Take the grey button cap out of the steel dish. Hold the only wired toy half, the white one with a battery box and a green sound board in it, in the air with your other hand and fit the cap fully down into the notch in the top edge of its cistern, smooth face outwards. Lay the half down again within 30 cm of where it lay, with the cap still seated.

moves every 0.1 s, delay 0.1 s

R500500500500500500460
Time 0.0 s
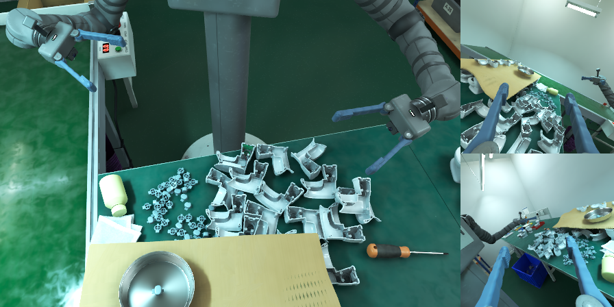C555 R426645417590509457456528415124e392680513 L566655363410508458457476587124e629658474

R503501491502502503460
R507504477505504506460
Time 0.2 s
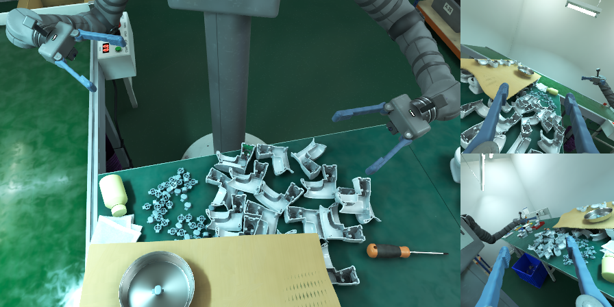C555 R426645416589509456456529415124e392680513 L566655363410508458457476587124e629658474

R513507458508508512500
R518510442511511516460e480493455
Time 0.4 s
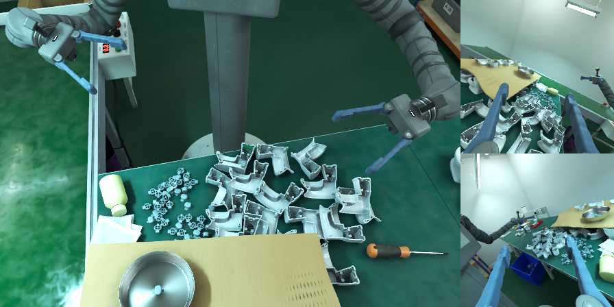C555 R428646411588515454452530417100e390680509 L566655363410508458457476587124e629658474

R521511432513513519460e476488441
R522512425514515521460e474482429
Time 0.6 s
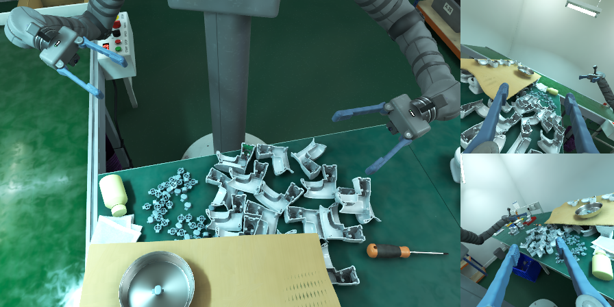C555 R430648404584524452446530421076e388679506 L566655363410508458457476587124e629658474

R522512422515516522460e475475420
R522512421515517523500e480469413
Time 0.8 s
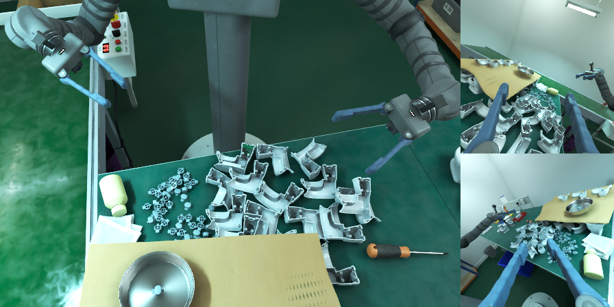C555 R435650389575540448435529429027e382675489 L566655363410508458457476587124e629658474

R522512421514517523500e488464408
R522511421513517522500
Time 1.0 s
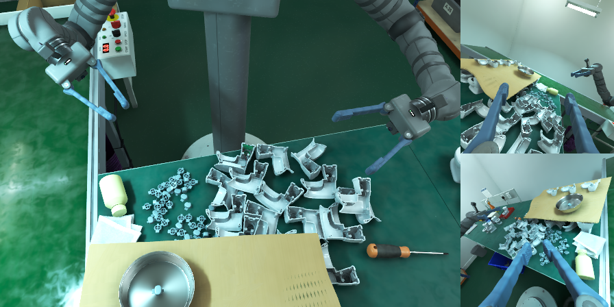C555 R439652377565553446427526437025e380670475 L566655363410508458457476587124e629658474

R523511421512517521500e498451410
R523510421510517518500e500442416
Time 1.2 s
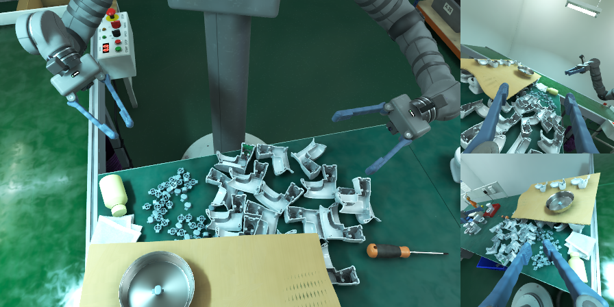C555 R441654368557561445421523444025e380667467 L565655363410508458457476587124e629658474

R523510420507516516500e503437423
R522510420504516513500e510438430
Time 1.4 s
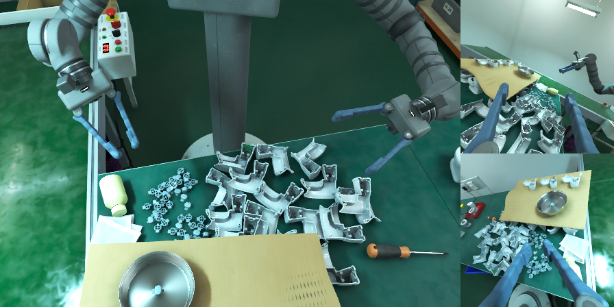C555 R446656352543571445413517454025e380654448 L566655363410508458457476587124e629658474

R522510420501516511500e518440436
R523510421500516510500e527442440
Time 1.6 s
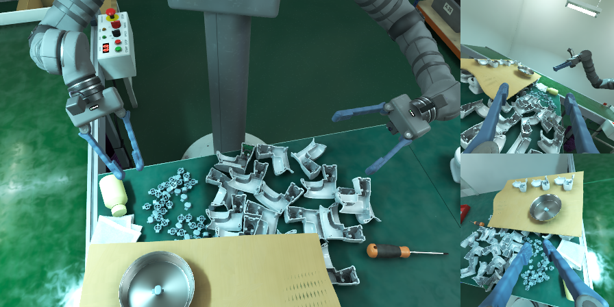C555 R450657340534575443409512461025e382645437 L566655363410508458457476587124e629658474

R523510421498516509500e535442442
R523510421498515509500e546442445
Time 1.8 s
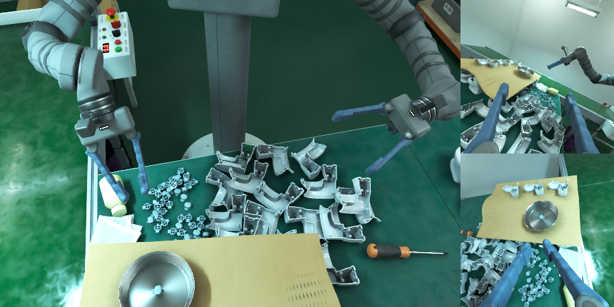C555 R454659327525576440405507469025e387636428 L566655363410508458457476587124e629658474

R523512421498515509500e556443448
R522515422498515509500e569446452
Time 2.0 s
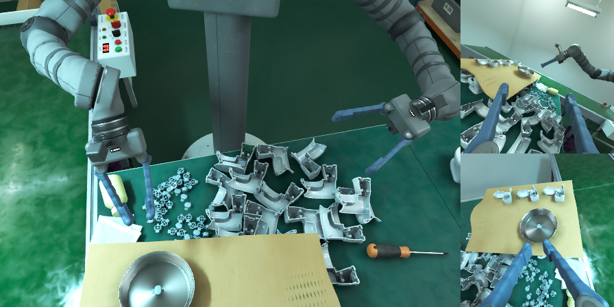C555 R457661315517577438403503476025e395627419 L566655363410508458457476587124e629658474

R519524429498513508500e575461461
R515535440498511506500e574479471
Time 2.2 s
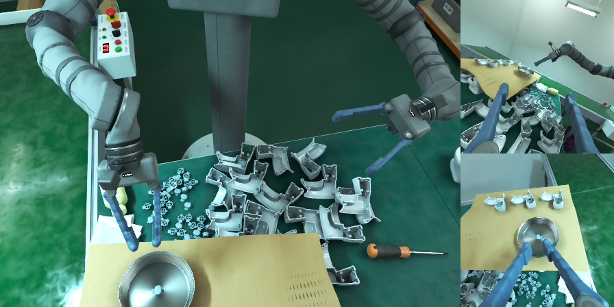C555 R461664303509577437401498484025e406619412 L566655363410508458457476587124e629658474

R509541457498508504500e562498483
R505543473
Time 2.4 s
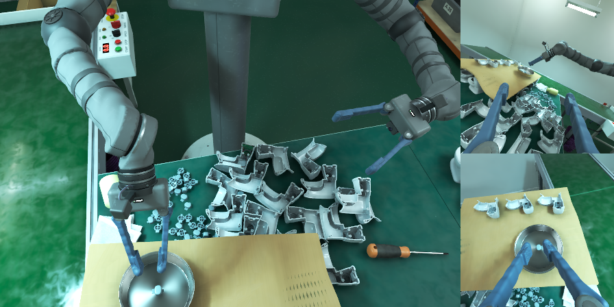C555 R463671295504577437401496489025e417617408 L566655363410508458457476587124e629658474

R503535486
hold
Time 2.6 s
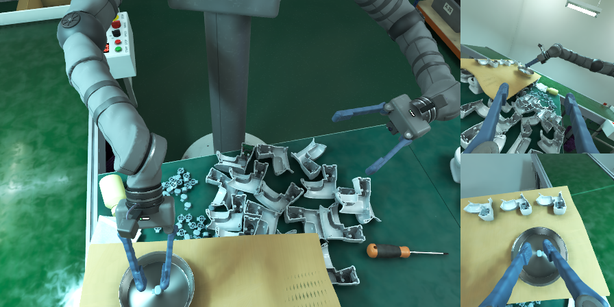C555 R463677292502577436401495491025e423620408 L566655363410508458457476587124e629658474

hold
hold
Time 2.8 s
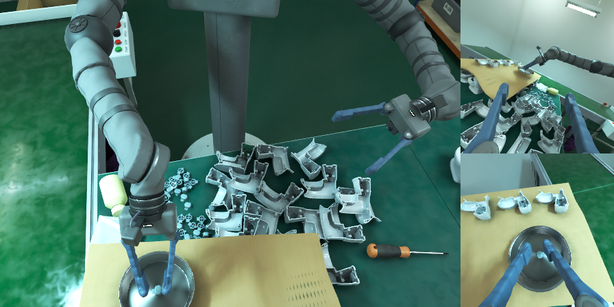C555 R463679292502577436401495491025e424621408 L566655363410508458457476587124e629658474

hold
hold
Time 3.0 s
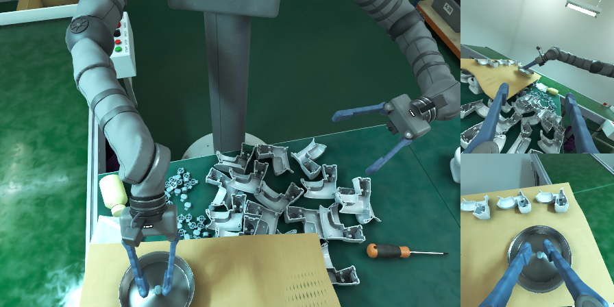C555 R463679292502576436401495491025e424621408 L566655363410508458457476587124e629658474

R500502500500500500497
R499508500499501500500
R499514500499501499500
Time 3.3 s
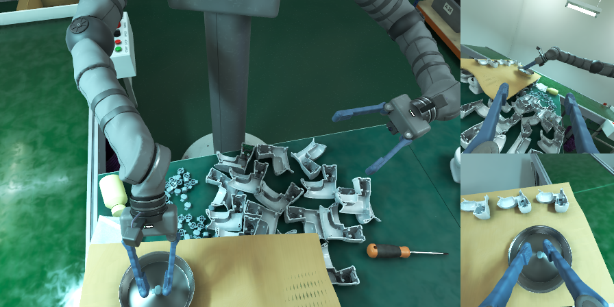C555 R463680292502576436401495491025e425621408 L566655363410508458457476587124e629658474

R499518500499501499500
R499518499499501499500
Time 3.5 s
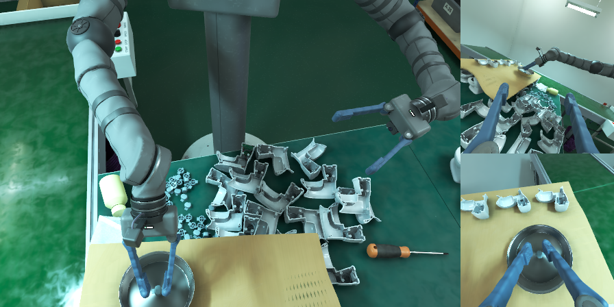C555 R463682292502576435400495492022e425623408 L566655363410508458457476587124e629658474

R499516499
R499514500
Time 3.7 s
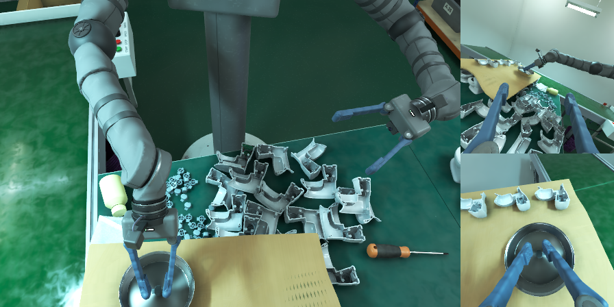C555 R463685292502576435400495492022e426624409 L566655363410508458457476587124e629658474

hold
hold
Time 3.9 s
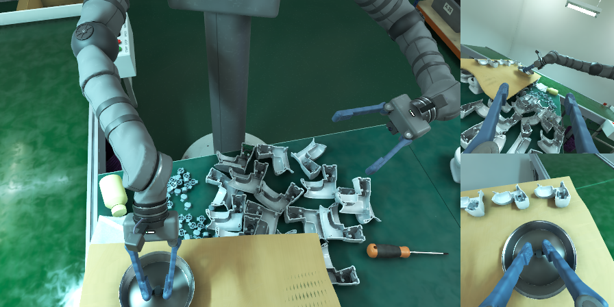C555 R463687292502576435400496492022e426625409 L566655363410508458457476587124e629658474

hold
hold
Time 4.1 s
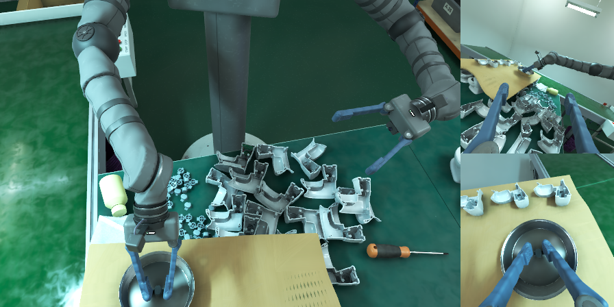C555 R463687292502576434400496492022e426625409 L566655363410508458457476587124e629658474

hold
R499501500500500500488
R500500500
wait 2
